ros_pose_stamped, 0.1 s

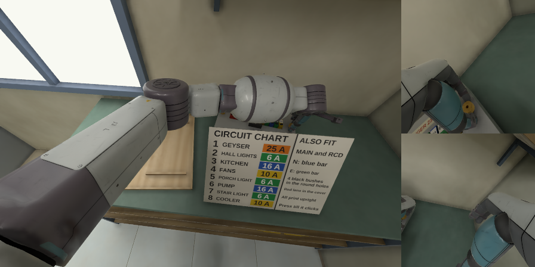R 470 -547 409, 0 0 -100, 87 -49 0, 119, tips 21 -14 152, 30 130 154, 6 130 155. L 695 -401 86, 3 -1 -100, -87 48 -3, 15, tips 22 -34 153, 23 -83 155, 9 -54 92. Base. Head 3 52. Camera 197 4 623, 62 3 -78, 5 -100 0
right_pose: {position: {x: 0.4697, y: -0.5471, z: 0.4093}, orientation: {x: -0.864, y: -0.503, z: 0.000, w: 0.000}}
right_gripper: {position: 0.1190}
right_thumb: {thumb_x: 0.0213, thumb_y: -0.0136, thumb_z: 0.1519}
right_index: {index_x: 0.0299, index_y: 0.1296, index_z: 0.1536}
right_middle: {middle_x: 0.0058, middle_y: 0.1303, middle_z: 0.1545}
left_pose: {position: {x: 0.6946, y: -0.4009, z: 0.0856}, orientation: {x: -0.508, y: 0.862, z: -0.011, w: 0.008}}
left_gripper: {position: 0.0148}
left_thumb: {thumb_x: 0.0215, thumb_y: -0.0335, thumb_z: 0.1534}
left_index: {index_x: 0.0231, index_y: -0.0829, index_z: 0.1549}
left_middle: {middle_x: 0.0089, middle_y: -0.0545, middle_z: 0.0918}
base: {forward: 0.0000, left: 0.0000, turn_left: 0.000}
head: {pan: 0.051, tilt: 0.903}

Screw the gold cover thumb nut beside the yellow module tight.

right_pose: {position: {x: 0.4701, y: -0.5473, z: 0.4093}, orientation: {x: -0.864, y: -0.503, z: 0.000, w: -0.001}}
right_thumb: {thumb_x: 0.0212, thumb_y: -0.0135, thumb_z: 0.1519}
right_index: {index_x: 0.0300, index_y: 0.1295, index_z: 0.1536}
left_pose: {position: {x: 0.6994, y: -0.3946, z: 0.0896}, orientation: {x: -0.507, y: 0.862, z: -0.012, w: 0.010}}
left_gripper: {position: 0.0157}
left_thumb: {thumb_x: 0.0215, thumb_y: -0.0323, thumb_z: 0.1538}
left_index: {index_x: 0.0231, index_y: -0.0826, index_z: 0.1549}
left_middle: {middle_x: 0.0088, middle_y: -0.0546, middle_z: 0.0921}
base: {forward: 0.0000, left: 0.0001, turn_left: 0.000}
